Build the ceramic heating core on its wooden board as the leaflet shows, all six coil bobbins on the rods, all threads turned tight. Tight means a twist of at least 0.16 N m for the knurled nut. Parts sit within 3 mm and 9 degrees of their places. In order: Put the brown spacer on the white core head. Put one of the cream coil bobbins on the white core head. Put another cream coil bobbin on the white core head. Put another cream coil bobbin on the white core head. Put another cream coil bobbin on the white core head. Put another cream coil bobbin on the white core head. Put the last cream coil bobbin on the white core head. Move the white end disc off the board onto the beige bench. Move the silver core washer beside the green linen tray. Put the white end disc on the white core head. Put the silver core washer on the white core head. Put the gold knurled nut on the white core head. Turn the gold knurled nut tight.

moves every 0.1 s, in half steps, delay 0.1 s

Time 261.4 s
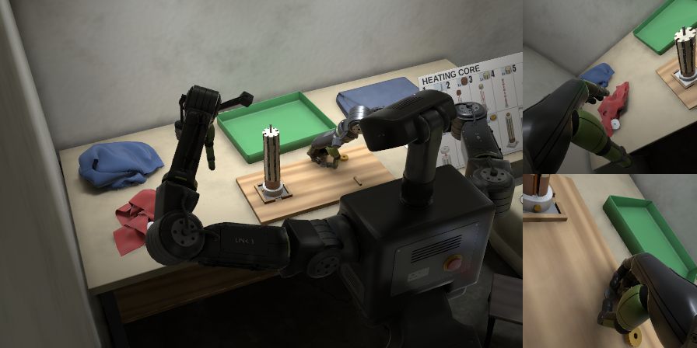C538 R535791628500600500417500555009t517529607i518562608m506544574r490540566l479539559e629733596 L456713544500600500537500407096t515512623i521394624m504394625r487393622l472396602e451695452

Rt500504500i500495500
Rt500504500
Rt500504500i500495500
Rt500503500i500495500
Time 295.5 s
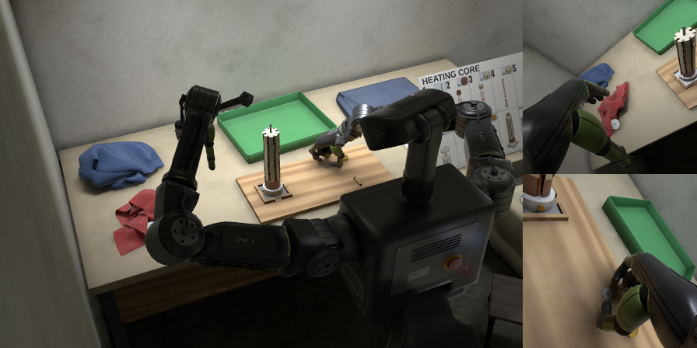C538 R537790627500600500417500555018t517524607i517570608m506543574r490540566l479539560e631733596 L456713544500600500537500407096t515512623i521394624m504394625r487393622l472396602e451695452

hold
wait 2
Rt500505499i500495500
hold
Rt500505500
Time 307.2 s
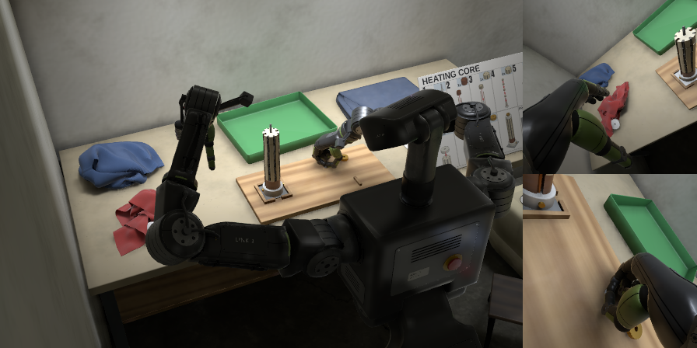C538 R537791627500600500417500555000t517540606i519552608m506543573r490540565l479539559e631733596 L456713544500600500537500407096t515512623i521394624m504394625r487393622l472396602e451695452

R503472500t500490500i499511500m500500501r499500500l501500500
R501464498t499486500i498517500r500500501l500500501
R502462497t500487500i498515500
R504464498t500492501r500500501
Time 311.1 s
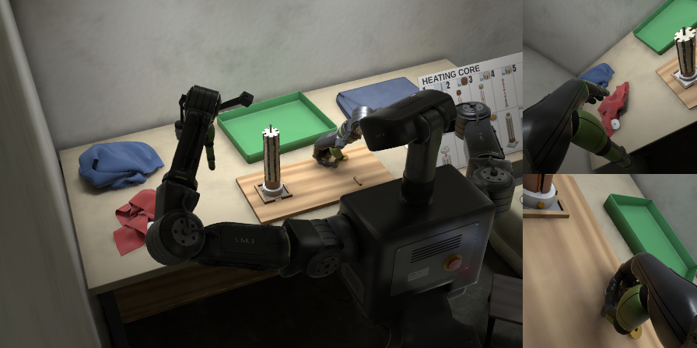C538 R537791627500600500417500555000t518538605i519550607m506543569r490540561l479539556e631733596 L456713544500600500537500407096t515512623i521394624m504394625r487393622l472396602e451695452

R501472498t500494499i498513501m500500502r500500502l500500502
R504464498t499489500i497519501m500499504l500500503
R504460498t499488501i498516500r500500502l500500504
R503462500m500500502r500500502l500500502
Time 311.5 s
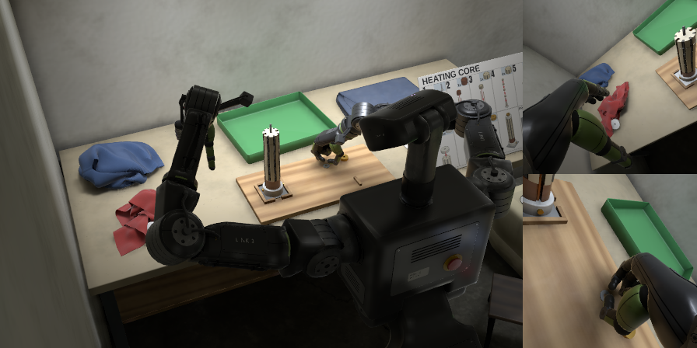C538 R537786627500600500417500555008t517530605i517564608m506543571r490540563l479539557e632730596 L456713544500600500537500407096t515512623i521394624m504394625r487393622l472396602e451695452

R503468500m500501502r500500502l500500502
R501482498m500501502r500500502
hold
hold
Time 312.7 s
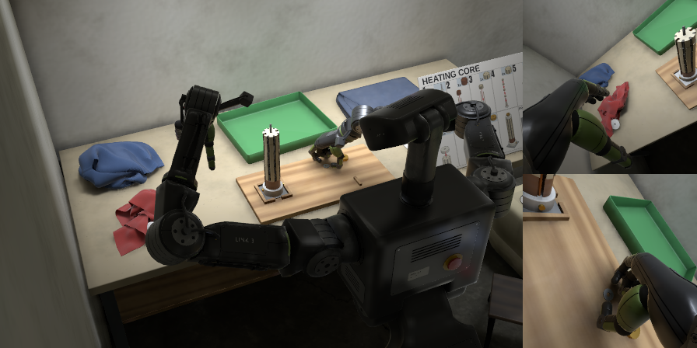C538 R537791627500600500417500555018t517524607i517570608m506543574r490540566l478539560e631733596 L456713544500600500537500407096t515512623i521394624m504394625r487393622l472396602e451695452

R503500500
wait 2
Rt501505500i501495500
hold
Ri501495500
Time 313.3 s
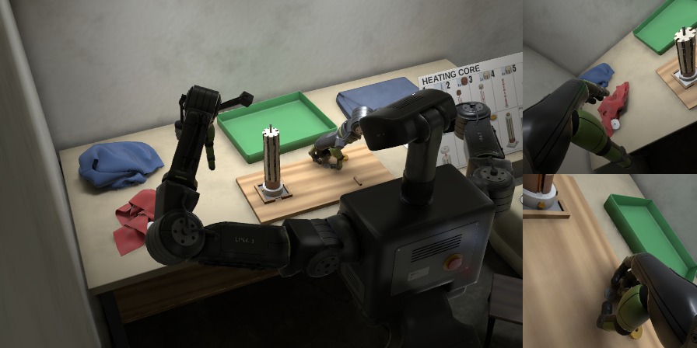C538 R537791627500600500417500555013t517527607i518566608m506543574r490540566l478539560e631733596 L456713544500600500537500407096t515512623i521394624m504394625r487393622l472396602e451695452

Ri500495500
Rt500501500i500495500
Rt499497500i500495500
Ri501495500
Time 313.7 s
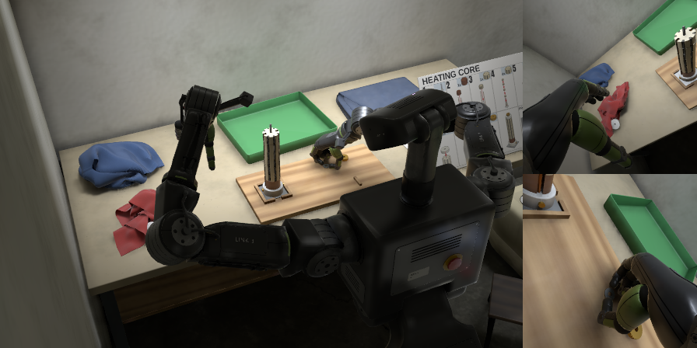C538 R537791627500600500417500555008t517529607i518561608m506543574r490540566l478539560e631733596 L456713544500600500537500407096t515512623i521394624m504394625r487393622l472396602e451695452

Ri501495500
Rt500498500i501495500
Ri500495500
Ri500495500
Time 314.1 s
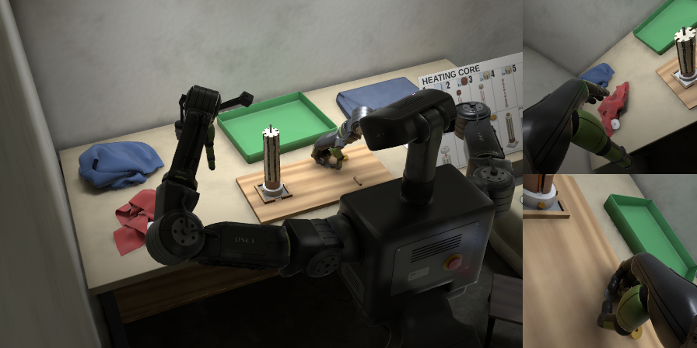C538 R537791627500600500417500555009t517526607i519556608m506543574r490540566l478539560e631733596 L456713544500600500537500407096t515512623i521394624m504394625r487393622l472396602e451695452

Rt501502499i500499499
Rt501505499i501498498m500500498r500501499l501500498
Rt500505500i500498500m499500500r500500501l501500500
Rt500505500m500500501
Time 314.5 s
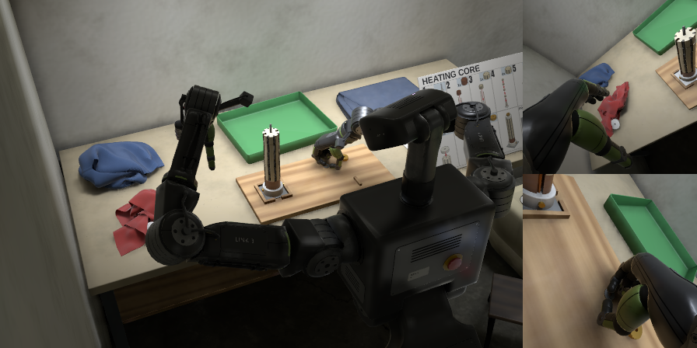C538 R537791627500600500417500555003t518530606i519552607m506543573r490540565l479539559e631733596 L456713544500600500537500407096t515512623i521394624m504394625r487393622l472396602e451695452

Rt500505501m500500501l500500501
Rt500505500
Rt500505500
Rt500505500
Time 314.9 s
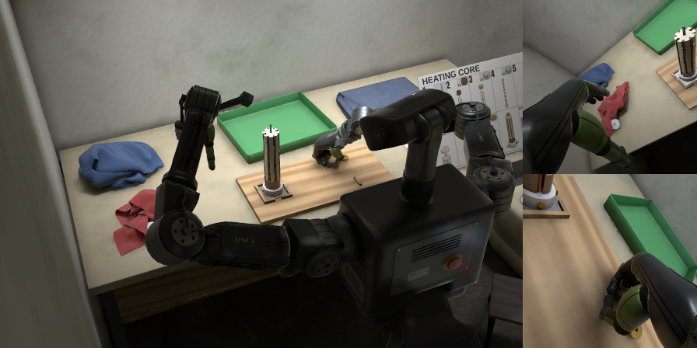C538 R537791627500600500417500555000t518535607i519551608m506543574r490540566l479539560e631733596 L456713544500600500537500407096t515512623i521394624m504394625r487393622l472396602e451695452

Rt500505500
Rt500505500
Rt500505500
Rt500501498i500497498r500500499l500500499
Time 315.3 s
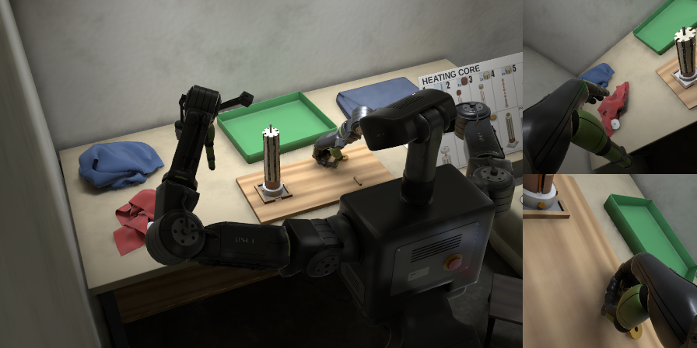C538 R537791627500600500417500555000t517540607i519552609m506543574r490540566l479539560e631733596 L456713544500600500537500407096t515512623i521394624m504394625r487393622l472396602e451695452

R503490500t500499499i500499499
R503478500t500493499i499507499
R504468498t500487501i498516500
R502464497t500486501i498517500r500500501l500500501
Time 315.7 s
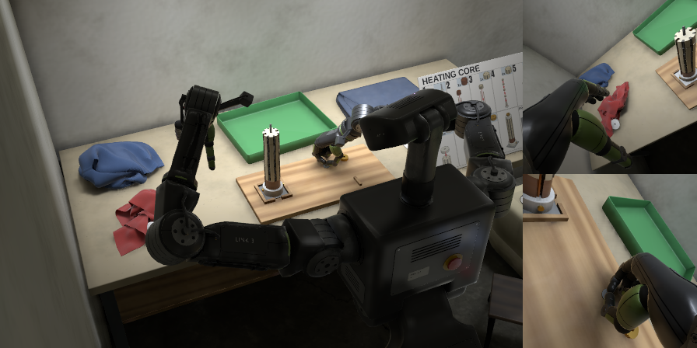C538 R537787627500600500417500555002t517534606i518558608m506543574r490540566l479539559e632731596 L456713544500600500537500407096t515512623i521394624m504394625r487393622l472396602e451695452

R501462498
R503464500t500495500
R503474500t500498499i500502500
hold
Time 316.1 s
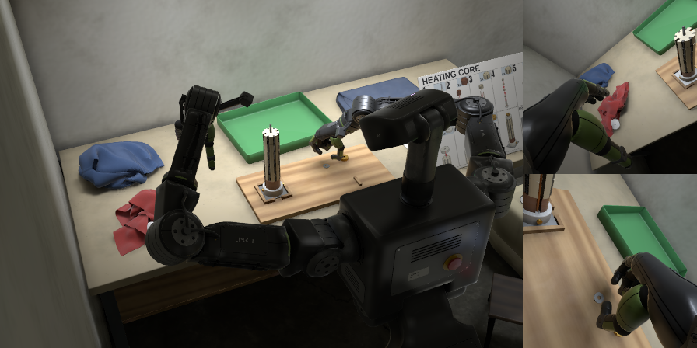C538 R537781627500600500417500555017t517524607i517570608m506543574r490540566l479539560e632728596 L456713544500600500537500407096t515512623i521394624m504394625r487393622l472396602e451695452

R501494498
hold
hold
hold
R503516500e497500500
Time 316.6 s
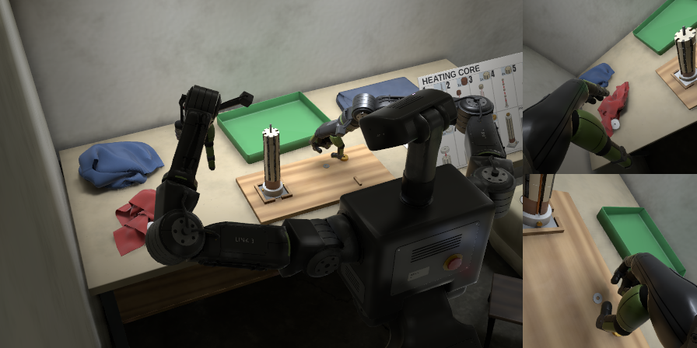C538 R537780627500600500417500555018t517524606i517570608m506543574r490540566l479539560e632728596 L456713544500600500537500407096t515512623i521394624m504394625r487393622l472396602e451695452

R503532500
R503538500
R503536500
R503530500
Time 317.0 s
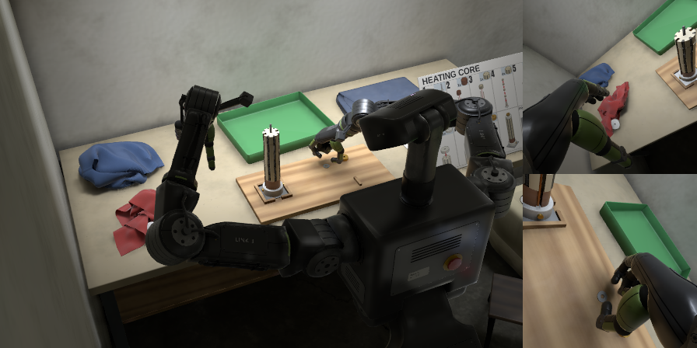C538 R537786627500600500417500555018t517524606i517570608m506543574r490540566l479539560e632730596 L456713544500600500537500407096t515512623i521394624m504394625r487393622l472396602e451695452

R503518500
R504508498
hold
hold
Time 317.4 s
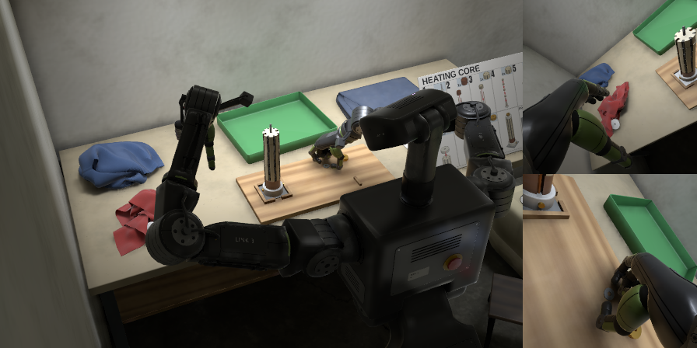C538 R537791627500600500417500555018t517524606i517570608m506543574r490540566l479539560e632732596 L456713544500600500537500407096t515512623i521394624m504394625r487393622l472396602e451695452

hold
Rt500505500i500495500
hold
Ri500495500
Ri501495500
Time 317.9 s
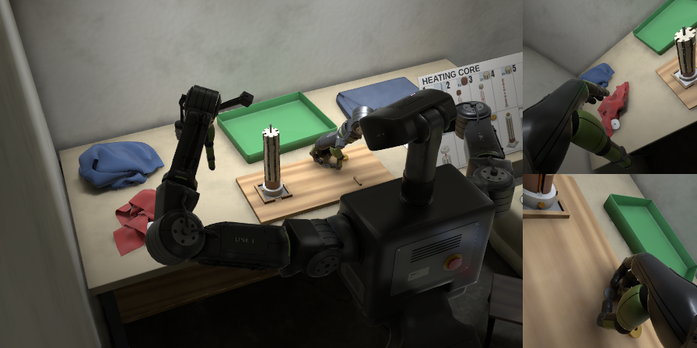C538 R537791627500600500417500555012t517528606i517566608m506543574r490540566l479539560e632732596 L456713544500600500537500407096t515512623i521394624m504394625r487393622l472396602e451695452

Rt500501500i501495500
Rt500497500i501495500
Rt500496500i501495500
Ri500495500
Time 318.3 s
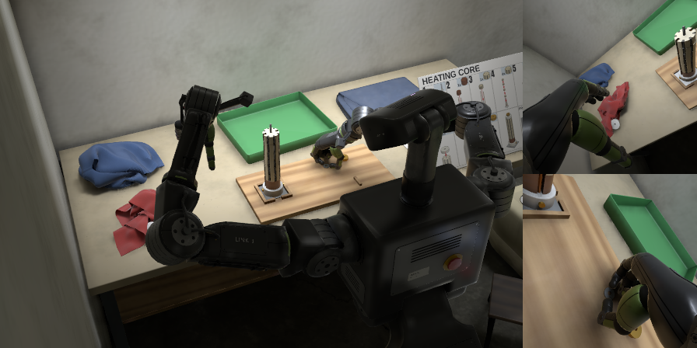C538 R537791627500600500417500555010t517527606i519560608m506543574r490540566l479539560e631732596 L456713544500600500537500407096t515512623i521394624m504394625r487393622l472396602e451695452

Ri500495500
Ri500495500
Ri501495499
Rt500501500i500499499
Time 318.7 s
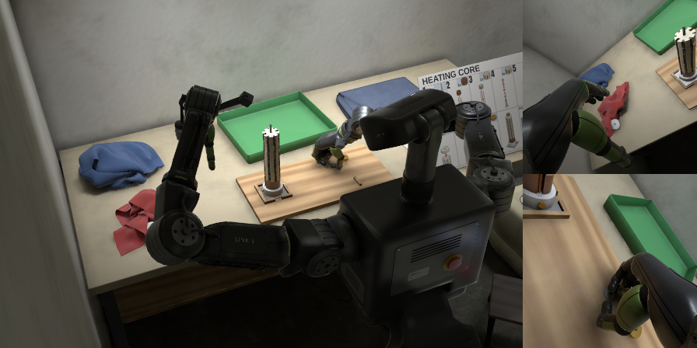C538 R537791627500600500417500555009t517525606i519555608m506543574r490540566l479539560e631732596 L456713544500600500537500407096t515512623i521394624m504394625r487393622l472396602e451695452

Rt500504499i501497498m500500499r500501498l500500498
Rt500505500i500498500m500500501r499500500l501500500
Rt500505500
Rt500504501m500500501r500500501l500500501
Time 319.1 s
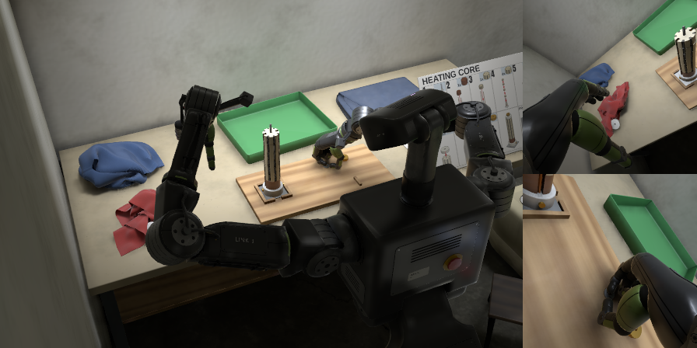C538 R537791627500600500417500555003t517529606i519552607m506543574r490540566l479539559e631732596 L456713544500600500537500407096t515512623i521394624m504394625r487393622l472396602e451695452

Rt500505500i500499500
Rt500505500
Rt500505500
Rt500505500
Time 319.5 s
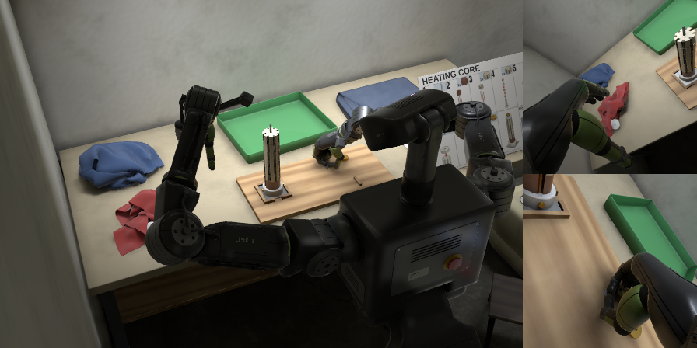C538 R537791627500600500417500555000t517535606i519551608m506543574r490540566l478539560e631732596 L456713544500600500537500407096t515512623i521394624m504394625r487393622l472396602e451695452

Rt500504500
Rt500505500
Rt500505500
Rt500501499i500498499
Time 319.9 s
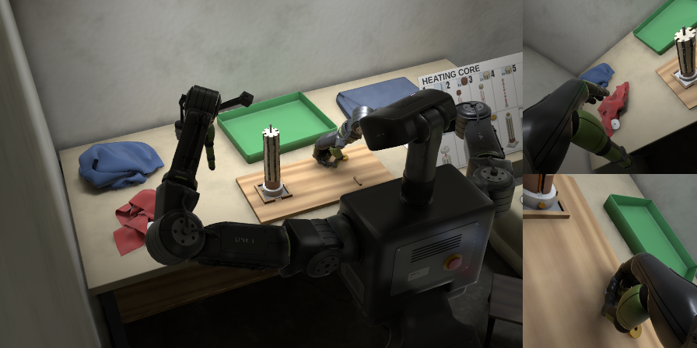C538 R537791627500600500417500555000t517540607i519552608m506543574r490540566l478539560e631732596 L456713544500600500537500407096t515512623i521394624m504394625r487393622l472396602e451695452

Rt501502498i501497498m500500498r500500498l501500498
R501492498t500500498i500498499
R501480498t500494500i499507500m500500499r500500499l500500499
R503468500t500488500i498516500m500500501r500500501l500500501
R503462500t499488499i498517500
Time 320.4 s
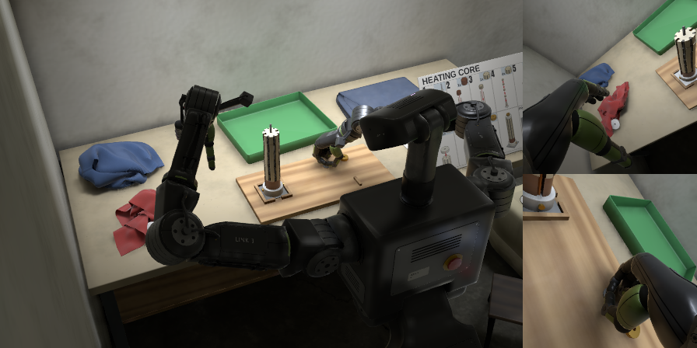C538 R537788627500600500417500555000t517537606i519554608m507543573r490540565l479539558e632731596 L456713544500600500537500407096t515512623i521394624m504394625r487393622l472396602e451695452

R503460500t500489500i499513500
R503464500i499506500
R501474498
hold
